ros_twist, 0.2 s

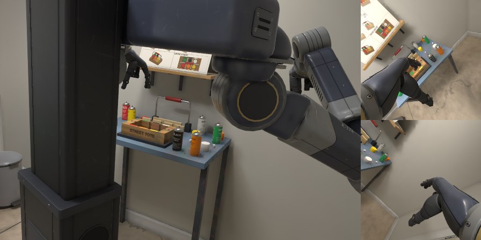R 522 -161 353, 42 -4 -91, 82 45 36, 96, tips 15 -12 123, 23 106 124, 6 106 125, -10 40 66, -21 39 60. L 350 383 309, 0 0 -100, -100 0 0, 96, tips 15 12 123, 23 -106 124, 6 -106 125, -10 -40 67, -21 -39 60. Base. Camera -337 -417 460, 75 61 -25, 65 -75 11

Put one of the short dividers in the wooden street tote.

right_twist: {linear: {x: -0.095, y: -0.091, z: -0.174}, angular: {x: -0.04, y: 0.50, z: -0.04}}
right_gripper: {position: 0.096}
right_thumb: {thumb_x: 0.000, thumb_y: 0.000, thumb_z: 0.000}
right_index: {index_x: 0.000, index_y: 0.000, index_z: 0.000}
right_middle: {middle_x: 0.000, middle_y: 0.000, middle_z: 0.000}
right_ring: {ring_x: 0.000, ring_y: 0.000, ring_z: 0.000}
right_little: {little_x: 0.000, little_y: 0.000, little_z: 0.000}
left_twist: {linear: {x: 0.000, y: -0.002, z: 0.001}, angular: {x: 0.00, y: 0.00, z: 0.00}}
left_gripper: {position: 0.096}
left_thumb: {thumb_x: 0.000, thumb_y: 0.000, thumb_z: 0.000}
left_index: {index_x: 0.000, index_y: 0.000, index_z: 0.000}
left_middle: {middle_x: 0.000, middle_y: 0.000, middle_z: 0.000}
left_ring: {ring_x: 0.000, ring_y: 0.000, ring_z: 0.000}
left_little: {little_x: 0.000, little_y: 0.000, little_z: 0.000}
cmd_vel: {linear: {x: 0.000, y: 0.000}, angular: {z: 0.00}}
